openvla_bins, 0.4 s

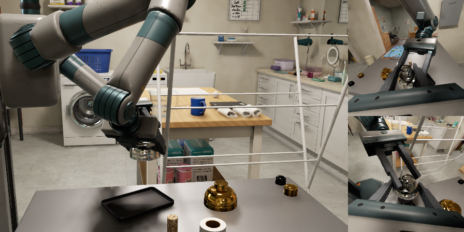R -76 87 940, 18 42 89, 97 7 -23, 84. L -77 46 924, 40 48 -78, -91 8 -42, 50. Camera 418, 1 -97 -22

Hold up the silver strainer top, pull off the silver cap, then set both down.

128 128 128 128 128 128 149 129 128 128 128 128 128 20
